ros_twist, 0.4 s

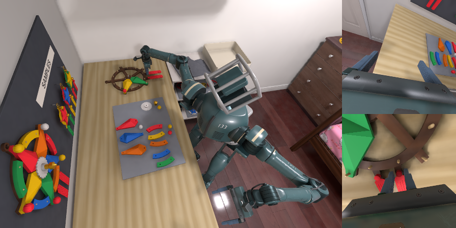R -15 -760 24, 0 1 -100, -45 -89 -1, 26. L 413 294 213, 63 -45 -64, -49 -86 12, 110. Base. Camera 699 227 1077, -43 -41 -81, -73 68 5

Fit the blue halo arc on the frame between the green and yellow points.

right_twist: {linear: {x: 0.014, y: 0.018, z: 0.101}, angular: {x: 0.00, y: 0.00, z: 0.00}}
right_gripper: {position: 0.026}
left_twist: {linear: {x: 0.000, y: 0.000, z: 0.000}, angular: {x: 0.00, y: 0.00, z: 0.00}}
left_gripper: {position: 0.110}
cmd_vel: {linear: {x: 0.000, y: 0.000}, angular: {z: 0.000}}
